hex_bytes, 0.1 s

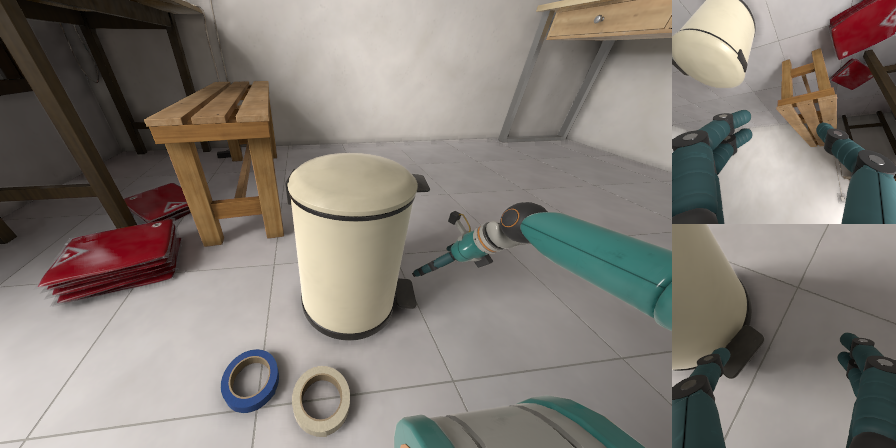R 258 438 474, -31 83 47, 83 0 55, 122, tips 0 -70 146, 12 69 147, -12 69 147. L -278 -124 322, 11 77 63, -98 -3 20, 72, tips 0 45 146, 12 -44 147, -12 -44 147. Camera 560, 0 56 83, 100 0 0

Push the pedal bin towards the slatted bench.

7DD7F68867C97C78500808008008008008008008008008008137C882580682078D6CC800800800800800800800800800
